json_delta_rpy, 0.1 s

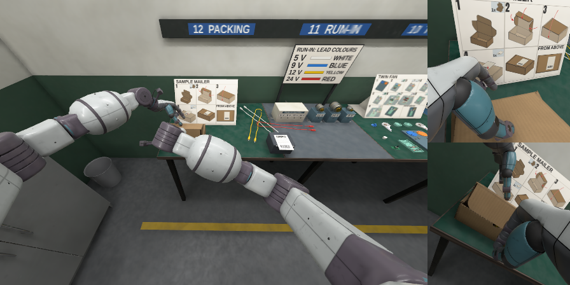R 667 166 112, 9 0 -100, 100 -3 9, 0, tips 21 49 152, 25 66 155, 9 55 86. L 877 197 131, -19 -58 -79, -98 4 21, 50, tips 26 -14 154, 22 -115 155, 8 -54 93. Base. Head 0 46. Camera 193 0 647, 70 0 -72, 0 -100 0

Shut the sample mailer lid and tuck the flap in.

{"left": {"grip": 0.61, "thumb": {"thumb_x": -0.7, "thumb_y": 3.3, "thumb_z": -0.6}}}
